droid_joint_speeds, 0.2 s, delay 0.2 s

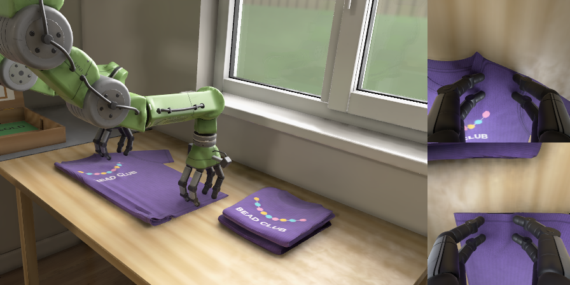R joints 1 -2 35 55 147 106 -35, 499 -205 16, 1 0 -100, -100 0 -1, 48, tips 18 -32 146, 18 32 146, -18 32 146, -18 -33 146. L joints 1 1 29 59 146 107 -35, 503 204 16, 0 0 -100, 100 0 0, 48, tips 18 31 147, 18 -32 146, -18 -33 146, -18 33 146. Torso joints 801. Base. Camera -237 -892 513, 71 63 -32, 68 -73 7

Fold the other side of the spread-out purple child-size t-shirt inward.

[0.00, -0.06, 0.03, 0.05, -0.01, 0.02, -0.01, 0.72, 0.000, 0.013, 0.000, 0.000, -0.016, 0.000, 0.000, -0.008, 0.000, 0.000, 0.014, 0.000, 0.00, -0.05, 0.02, 0.04, -0.01, 0.01, 0.00, 0.75, 0.000, -0.016, 0.000, 0.000, 0.014, 0.000, 0.000, 0.014, 0.000, 0.000, -0.014, 0.000, 0.000, 0.000, 0.000, 0.00]
